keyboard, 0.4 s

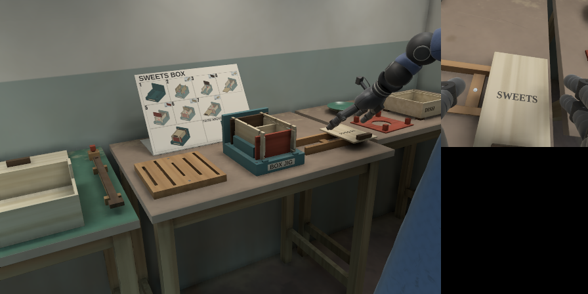R 444 385 1236, -30 72 62, 87 -5 49, 133, tips 0 -79 177, 15 76 178, -15 76 178. Base. Camera 467, -1 35 94, 100 4 0

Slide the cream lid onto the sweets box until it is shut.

> d5 f7 w2 i1 q1 l1 x1
